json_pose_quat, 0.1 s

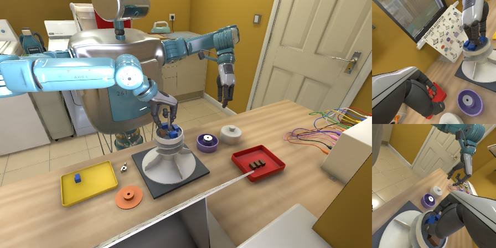R 474 -9 976, 0 0 -100, 9 100 0, 9, tips 15 29 124, 15 62 125, 7 45 63. L 504 225 1010, 0 0 -100, -91 42 0, 17, tips 15 -24 124, 15 -70 125, 7 -43 74. Base. Camera 932 -271 1328, -66 51 -56, 58 81 4
{"right": {"position": [0.474, -0.009, 0.976], "rotation": [0.000, -0.045, -0.999, 0.002], "gripper": 0.009, "thumb": [0.015, 0.029, 0.124], "index": [0.015, 0.062, 0.125], "middle": [0.007, 0.045, 0.063]}, "left": {"position": [0.504, 0.225, 1.010], "rotation": [0.001, 0.539, -0.842, 0.001], "gripper": 0.017, "thumb": [0.015, -0.024, 0.124], "index": [0.015, -0.070, 0.125], "middle": [0.007, -0.043, 0.074]}, "base": [0.000, 0.000, 0.000]}

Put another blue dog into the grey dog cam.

{"right": {"position": [0.474, -0.009, 0.970], "gripper": 0.000, "thumb": [0.016, 0.045, 0.119], "index": [0.017, 0.049, 0.120], "middle": [0.007, 0.044, 0.063]}, "left": {"position": [0.504, 0.225, 1.009], "index": [0.015, -0.069, 0.125], "middle": [0.007, -0.044, 0.074]}}
